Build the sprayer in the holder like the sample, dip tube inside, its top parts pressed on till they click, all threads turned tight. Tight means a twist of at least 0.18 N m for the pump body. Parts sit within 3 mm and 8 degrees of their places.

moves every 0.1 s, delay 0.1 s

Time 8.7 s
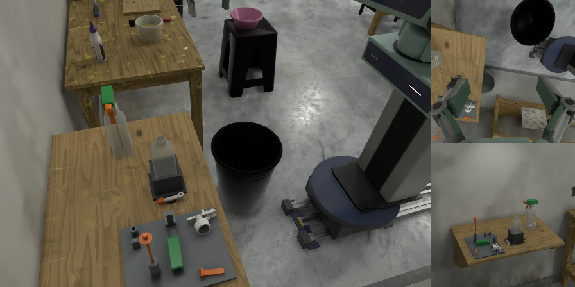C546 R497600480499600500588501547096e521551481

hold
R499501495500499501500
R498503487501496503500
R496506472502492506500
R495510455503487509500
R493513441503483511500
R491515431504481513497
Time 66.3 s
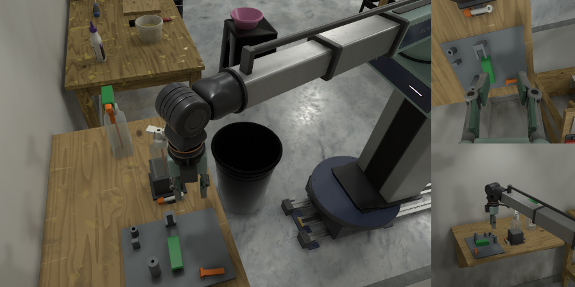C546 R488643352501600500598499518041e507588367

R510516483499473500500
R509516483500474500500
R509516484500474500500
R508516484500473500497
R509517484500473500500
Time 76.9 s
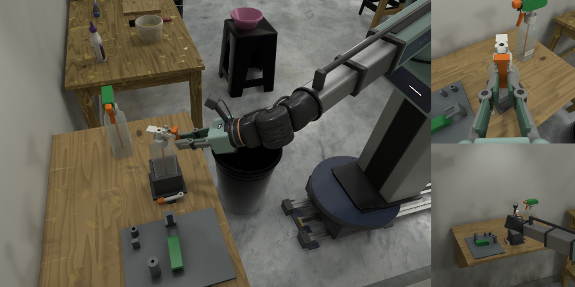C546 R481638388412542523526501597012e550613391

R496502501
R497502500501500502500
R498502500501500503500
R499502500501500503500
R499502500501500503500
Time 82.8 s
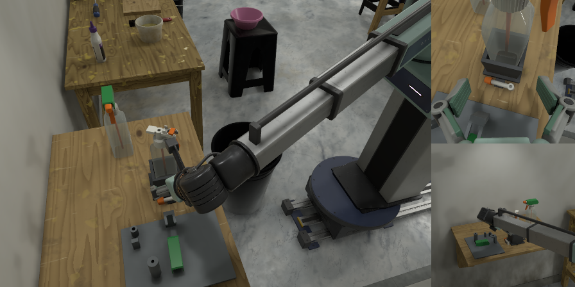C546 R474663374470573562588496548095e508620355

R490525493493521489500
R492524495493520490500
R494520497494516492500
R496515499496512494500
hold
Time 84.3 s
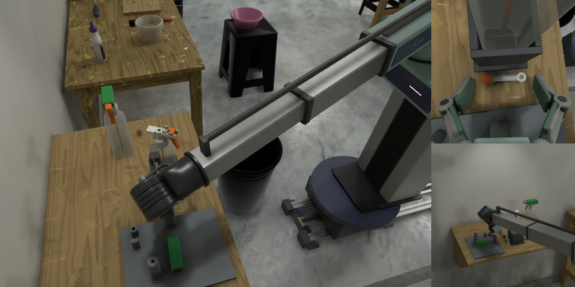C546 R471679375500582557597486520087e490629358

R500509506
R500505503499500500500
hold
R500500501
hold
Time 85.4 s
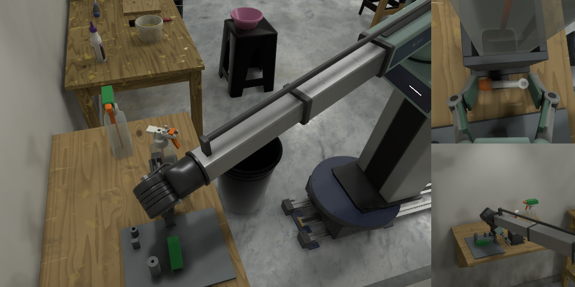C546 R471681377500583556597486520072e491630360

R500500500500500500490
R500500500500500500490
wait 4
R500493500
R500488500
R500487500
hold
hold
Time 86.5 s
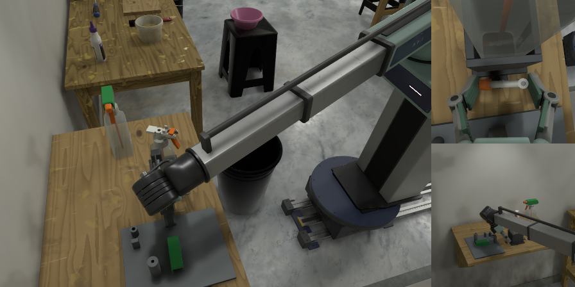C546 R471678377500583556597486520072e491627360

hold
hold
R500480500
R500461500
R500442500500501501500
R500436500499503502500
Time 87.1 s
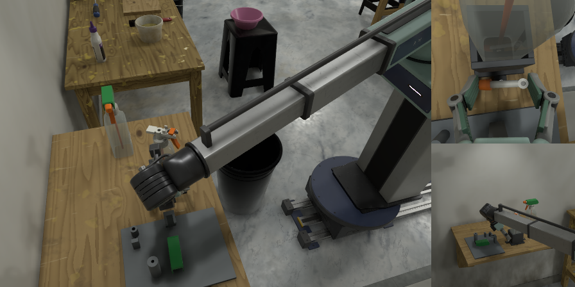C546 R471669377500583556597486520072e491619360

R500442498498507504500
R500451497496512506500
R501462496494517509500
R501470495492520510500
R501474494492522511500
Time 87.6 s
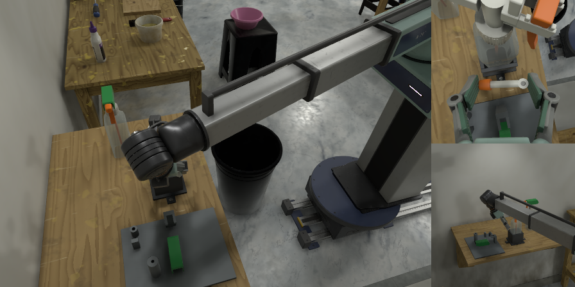C546 R471650376501586551600496505072e491601362

R500476494492523511500
R500477494492523511500
R500477494491523510500
R500477495491523510500
R500477496491524509500
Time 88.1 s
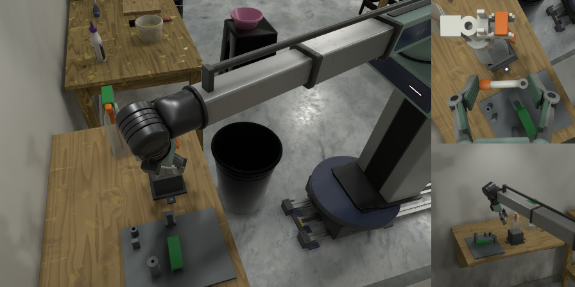C546 R471641374502591541596509475072e490590365

R500476497492524509500
R501476498492525509500
R501477498492525508500
R501476498492525508500
R500476498492525507500
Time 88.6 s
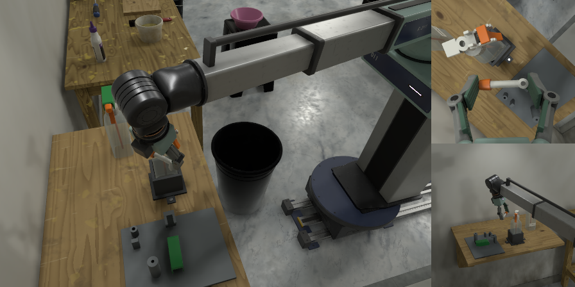C546 R471632373503595530582515444072e490580370

R500477498492525506500
R501477499492525506500
R501476500492525505500
R501477501492525505500
R501477502492525504500
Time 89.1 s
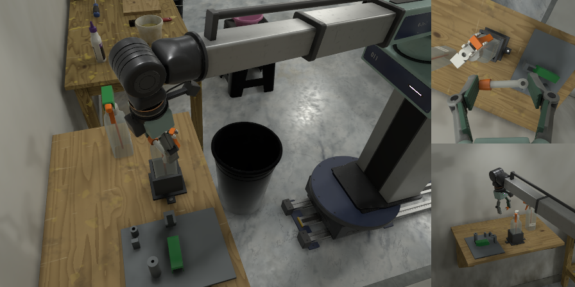C546 R471623372503598519557514419072e490571375

R500477502492526504500
R501477502492526504500
R501477502492526503500
R501477502492526502500
R501477503492526502500
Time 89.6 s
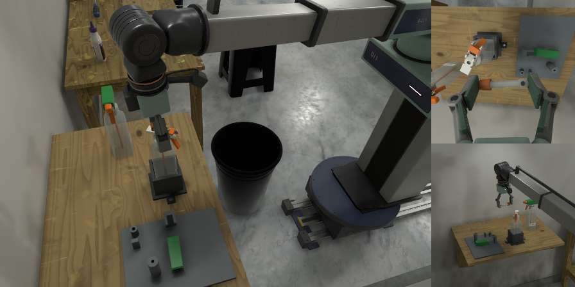C546 R472614373503600507526506404072e491562382

R501477504492526501500
R501478505492525501500
R501477505492525501500
R501478506492525500500
R501478506492526500500
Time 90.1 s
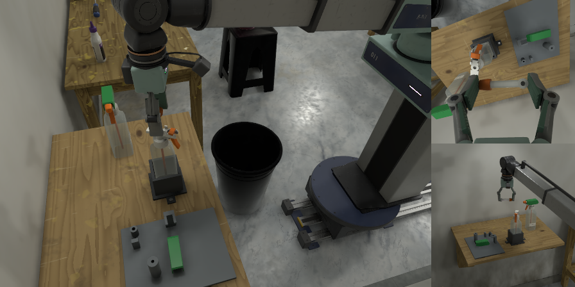C546 R472606375501600496492496400072e492554389

R501479508492526499500
R501479509491526498500
R501479510491526498500
R502481511491526497500
R502482512492525497500
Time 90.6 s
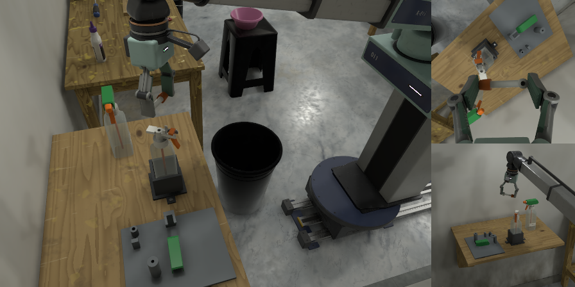C546 R472598378500599484459486410072e494548398

R502484514492525496500
R502488516492525496500
R502494517491525495500
R502501517491525495500
R501507516491525495500
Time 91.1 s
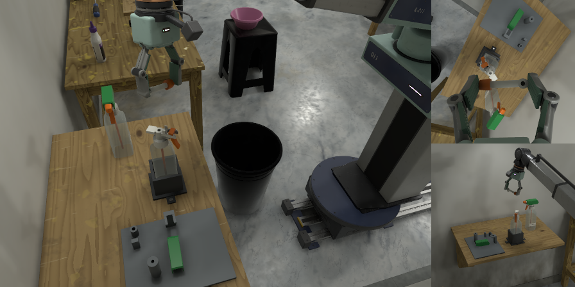C546 R473594384498596474431480431072e496546409

R501513514491525494500
R501517511491525494500
R501519509491525493500
R501520507491524493500
R501521505491524492500
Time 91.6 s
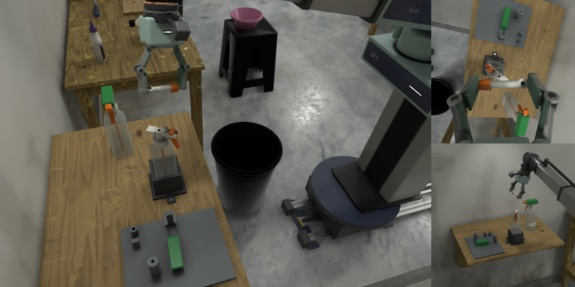C546 R474599388496593463411480460072e499553418

R501522504491524492500
R500522504490524491500
R500522503490524491500
R500522502490523490500
R500523501490523490500
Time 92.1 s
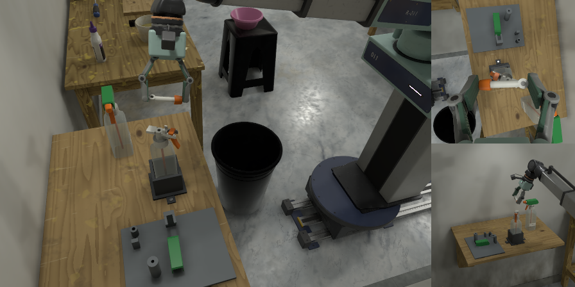C546 R474608390493588453401488492072e501563425

R500522500490523490500
R500523501490522490500
R500527501491520490500
R500531501493516492500
R500531501495511494500
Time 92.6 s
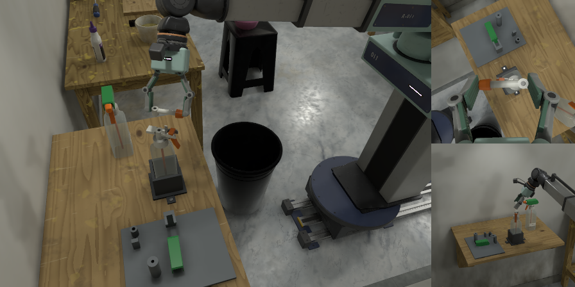C546 R474617390490583445402502520072e503574429

R500528500
R500519500
hold
R500504500500501500500
hold
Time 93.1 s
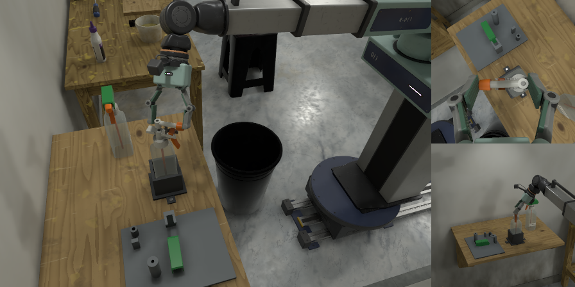C546 R474625390489582444403505526072e503581430

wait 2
R500501500
R500502500
R500504500
R501506500
R501506500
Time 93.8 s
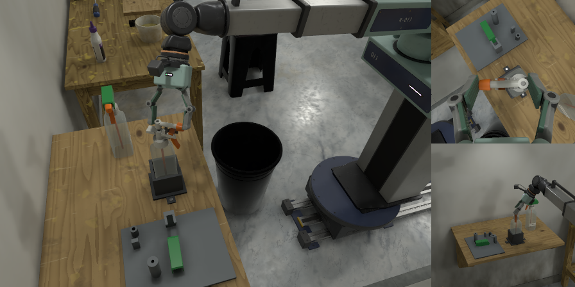C546 R474626390489582444404505526072e504582430

R501505500
R500503500
R500502500
hold
hold
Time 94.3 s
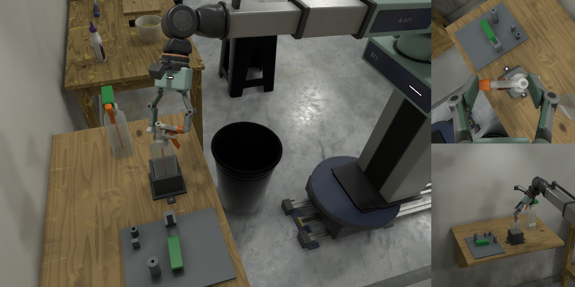C546 R474627390489582444404505526072e504583430

hold
R500501500
hold
hold
R500501500500500500511
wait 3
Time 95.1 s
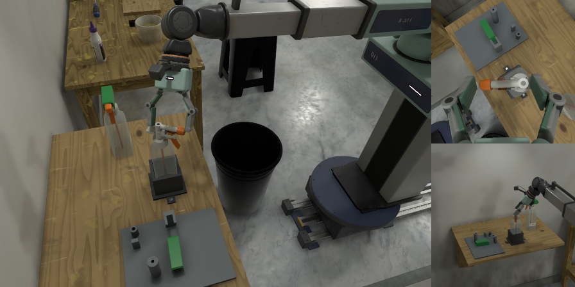C546 R474628390489582444404505526083e504583430

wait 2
R500495503
R501490507
R499482511499503501500
R497477512498507502500
R491477508497513503500
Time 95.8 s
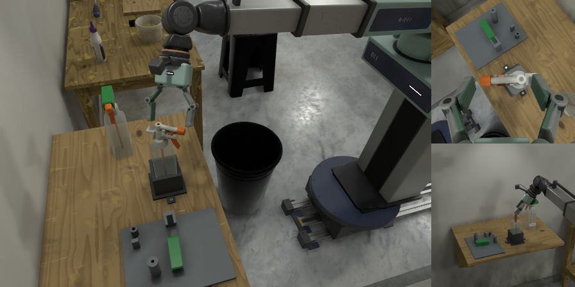C546 R474623392487581443404504528083e505580433

R486481503497518504468
R483489498497521504500
R483496495496521505460
R486501495497518504460
R491505496497514504473
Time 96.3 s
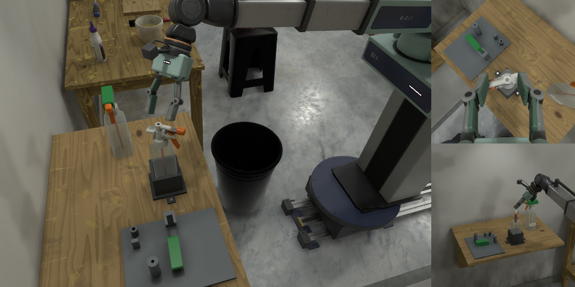C546 R468619392469578445414501551030e509578432

R494508497
R497511499
R499513499500502500500
R499514499
R499514498
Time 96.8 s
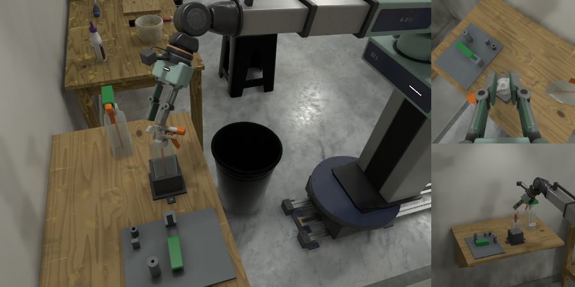C546 R467623392463577447418500557019e511582430

R498513498
R498512498501500500500
R499510498
R499509499
hold
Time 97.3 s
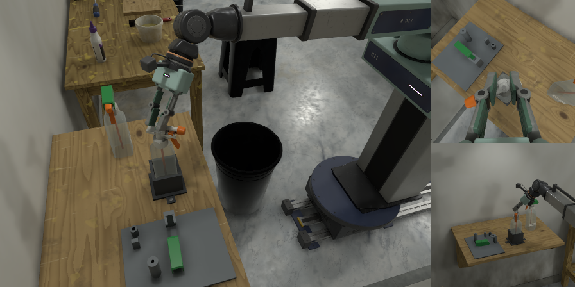C546 R467625391463576447418500557019e511585429

hold
hold
hold
hold
hold
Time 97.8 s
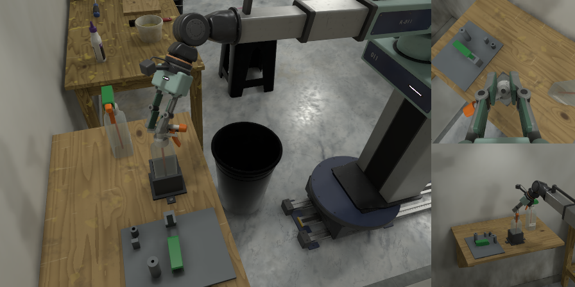C546 R466627391463577447418500557019e510586429

R501495501
R501488502
R502482503
R502479504499500500500
R502484503
hold
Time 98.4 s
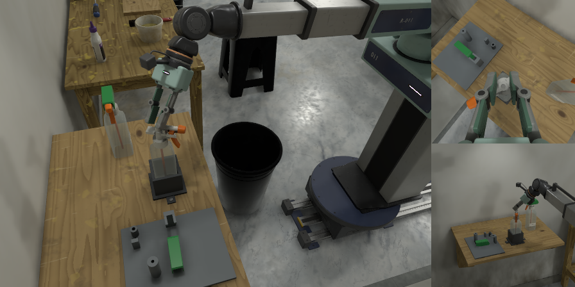C546 R467622392463577448418500557019e511581430

hold
hold
hold
R499499500500500500481
R499498499
hold
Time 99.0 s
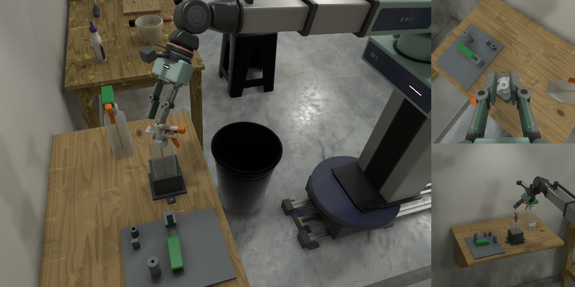C546 R467621392464577447418501557019e511580430

R499500499
R500504499
R500509499
R499513499
R499514499
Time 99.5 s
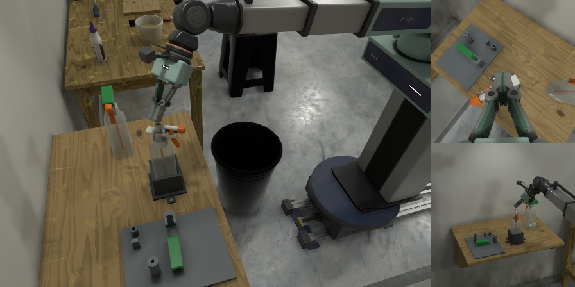C546 R467622391464577447418501557000e511581430

R498514498
R499513497501500500500
R499515497
R498517497
R498517498
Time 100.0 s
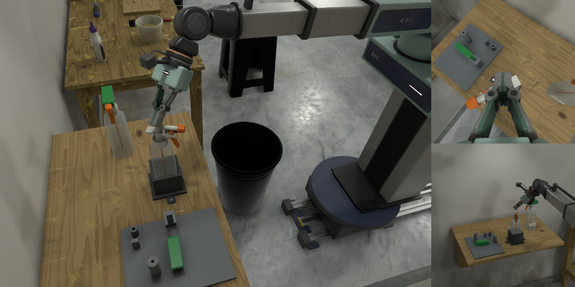C546 R466624391463576447418500557000e511584430

hold
hold
R499509498
R500502499
R500495500
R501488501500499499500
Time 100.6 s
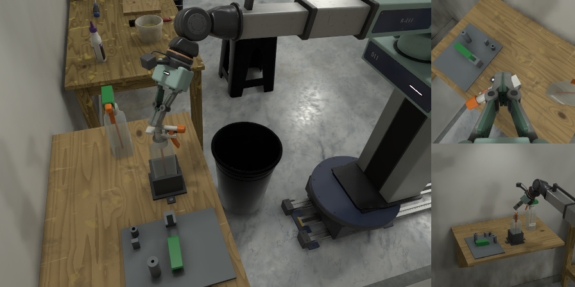C546 R466624391463576447418500557000e511583429

R501487502
hold
hold
R500499500
hold
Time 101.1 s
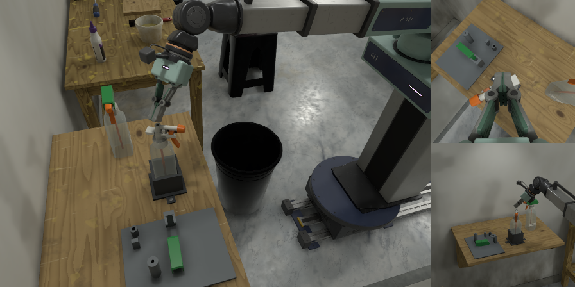C546 R467621392464577447418500557000e511580430

hold
R503496498502498500517
R506492495504496499531
R510492485508491499500
R514497474512487498540
R515511460515484497500
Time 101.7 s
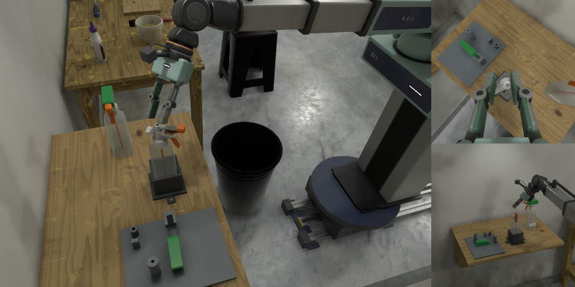C546 R469619388468580449414498551043e510577426

R514526451517482497508
R512539446517481497500
R510546445517480497500
R509550446518480496500
R508552448518480496500
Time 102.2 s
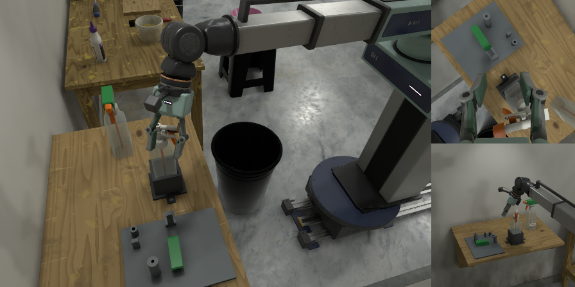C546 R473632369483591463404493527051e505582402

R507554449518480497500
R507555450518480497500
R507556451518480497500
R506556452518480496500
R505556455517481497500
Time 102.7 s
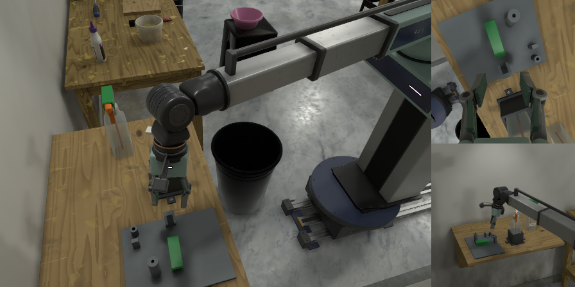C546 R476653350495598483400494499051e500597374

R504553459516482497500
R503545468513485497500
R502533477510489498500
R502521487
hold
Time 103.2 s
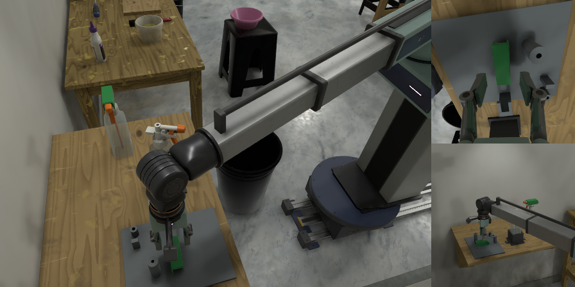C546 R477669337500600499402500480051e496611353

R500504498501499500500
hold
hold
hold
R500502500
R500506500500500500491
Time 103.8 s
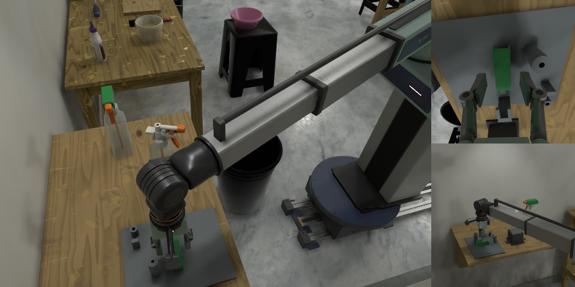C546 R477670337500600500402500479051e496612352

R500512500
R501518500500499500490
R501520501
R501520501
R500515501
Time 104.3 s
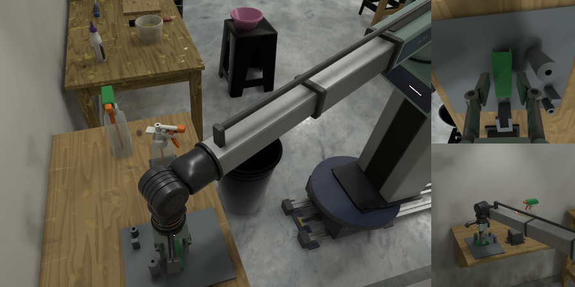C546 R477676337500600500402500478041e497617353

R500510500
hold
hold
hold
R500500500500500500460
hold
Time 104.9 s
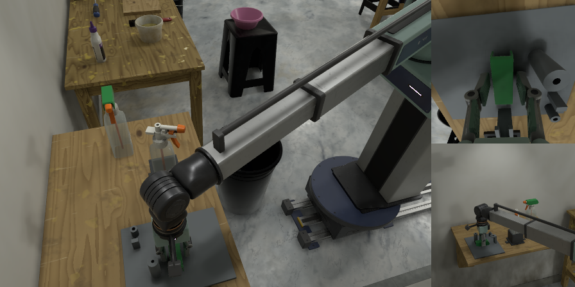C546 R477679337500600500402500478041e497620352

hold
hold
hold
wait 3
R500494500
R500486500500499500500
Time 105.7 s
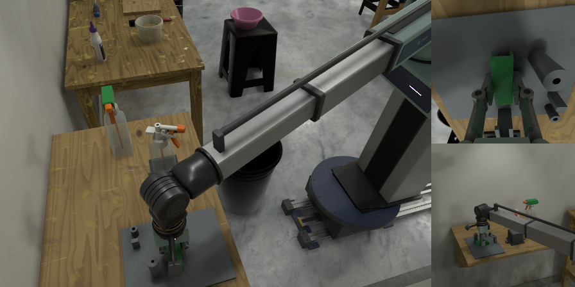C546 R477679337500600500402500478026e497619353

R499471501500496500500
R499458503500491500500
R497449507500485500500
R496445511500479500500
R493444515500476500500
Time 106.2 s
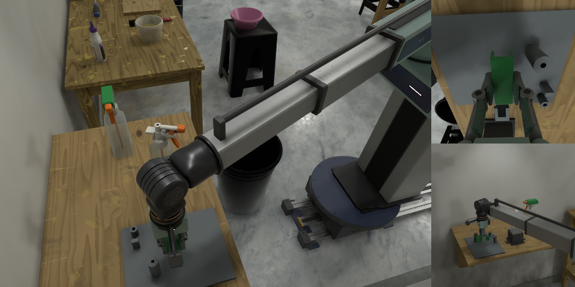C546 R477666338500600500405500468026e496606354

R491445520500474500500
R489446524500473500500
R488448527500472500500
R487449530500472500500
R486451533500473500500
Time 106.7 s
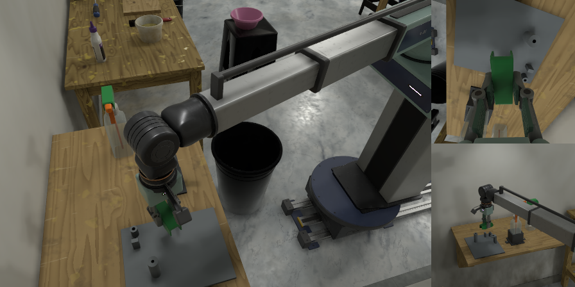C546 R473645346500600500422500438026e493588362

R485453535500473500500
R485455537500473500500
R484457539501472500500
R484460541501472500500
R484462543501472500500
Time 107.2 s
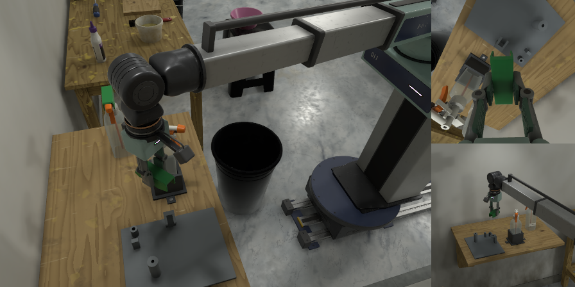C546 R467627360500600500449500414026e488572375

R484467546500473500500
R487477548500476500500
R491489549500480500500
R496501542500487500500
R499506533500492500500
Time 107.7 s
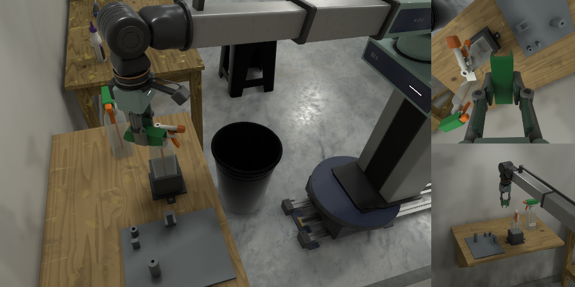C546 R463618378500600500479500402026e484565391

R500507520
hold
hold
R500501501
hold
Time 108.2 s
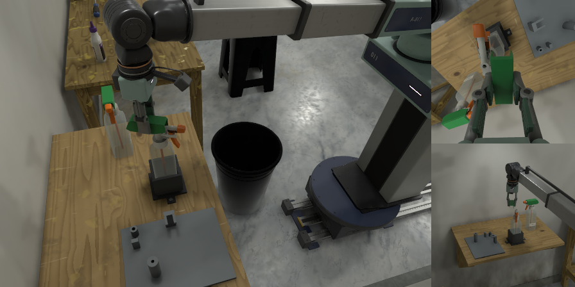C546 R463619385500600500484500401026e485567396

hold
R504502507
R508503514
R512504520
R512505522500500501500
R509508516
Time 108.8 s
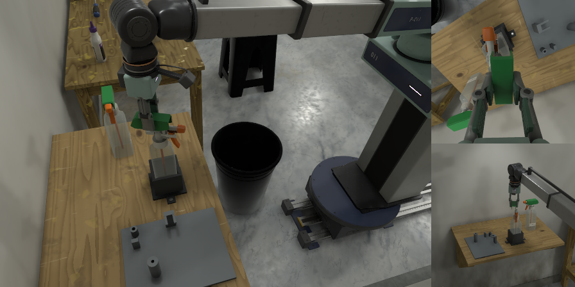C546 R465620389500600500484500401026e488568400

R505512510
R502515504
R501517501
R500516500
R500514500
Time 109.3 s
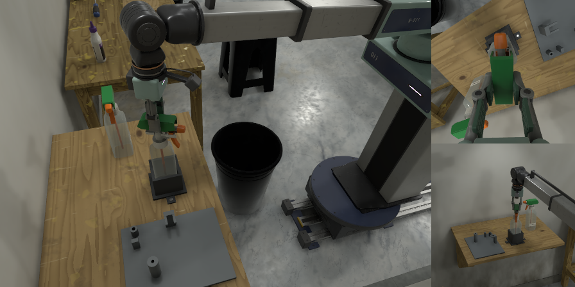C546 R467626392499600500484500401026e490573402

R500510500
hold
hold
hold
hold
R500503500
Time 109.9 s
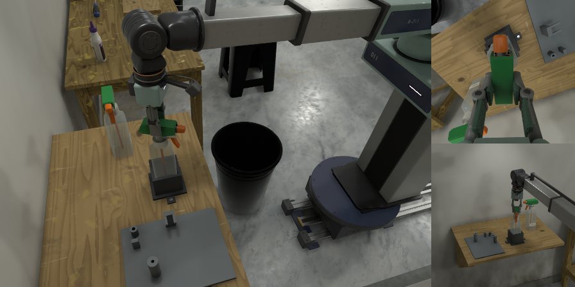C546 R467628392499600500484500401026e490575403

R500507500
R500511500
R500513500
R500515500
R499518500
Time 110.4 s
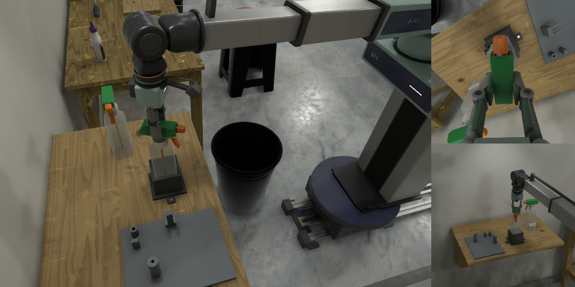C546 R467630392499600500484499401026e490576402

hold
R499518500
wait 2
R500513500
R500507500
R500502500
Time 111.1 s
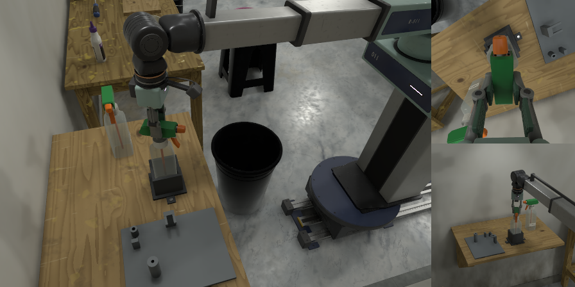C546 R467630392499600500484499401026e489576402

R500498500
R500497500
hold
hold
R500498500
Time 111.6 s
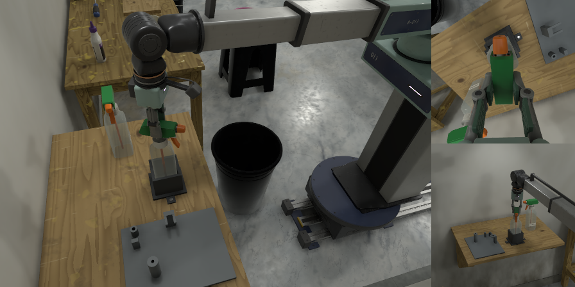C546 R467629392499600500484500401026e490575403

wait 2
R500501500
R500503500500503500500
R500503500500517500500
R500503500500535500500
R500501500500549500500
